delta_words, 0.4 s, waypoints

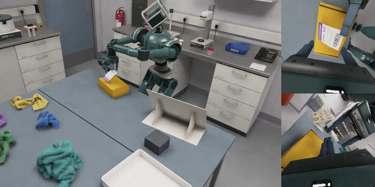R -214 856 1773, 59 0 -81, -35 -90 -25, 0. L -212 831 1708, -3 100 -1, 80 3 60, 89. Base. Camera 1028, 2 53 85, 100 -4 0

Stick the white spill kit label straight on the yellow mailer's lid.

R right 2 down 5 open 4 L left 4 down 3 away 1 tipaway 0 close 4 B500500500
